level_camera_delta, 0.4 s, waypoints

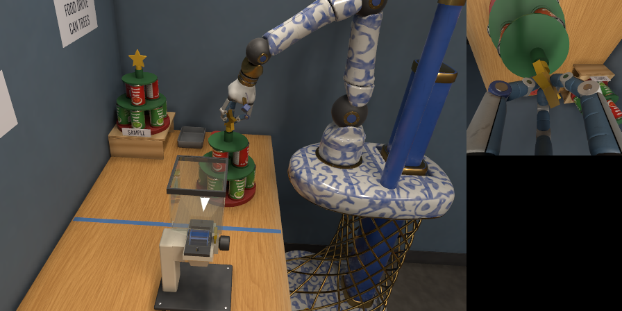R 19 511 1061, -27 94 21, -88 -33 35, 11, tips 0 -12 145, 15 9 147, -10 4 144. Base. Camera 797, 3 53 85, 100 -5 0

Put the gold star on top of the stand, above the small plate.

R496499500494504493561t500469502i523513500m472518503 B500500500
